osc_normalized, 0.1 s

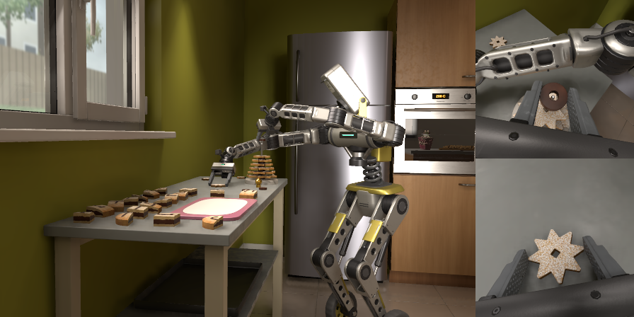R 697 -269 836, 60 48 -64, 63 -78 0, 75. L 428 -289 1052, -15 -75 -64, -98 19 0, 35. Base. Camera 1834 1615 1072, -55 -83 -5, -83 55 1

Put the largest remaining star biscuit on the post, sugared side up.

[0.000, 0.000, 0.000, 0.000, 0.000, 0.000, -0.30, 0.000, -0.001, -0.039, 0.000, 0.000, 0.000, 0.41, 0.000, 0.000, 0.000]
